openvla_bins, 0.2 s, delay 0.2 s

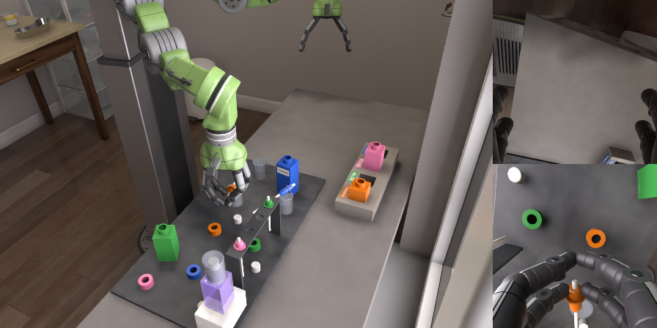R -41 70 913, 5 81 59, -98 -8 19, 0, tips 18 -4 146, 18 8 146, -18 13 146, -18 -13 146. L 255 -380 1342, 3 89 45, 98 5 -18, 126, tips 18 74 147, 18 -74 147, -18 -74 147, -18 74 147. Base. Camera 1453, -6 -80 -59

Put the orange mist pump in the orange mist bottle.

166 110 123 117 125 127 1 128 128 128 128 128 128 128 128 128 128 128 128 128 128 128 128 128 128 255 128 128 128 128 128 128 128 128 128 128 128 128 128 128 128
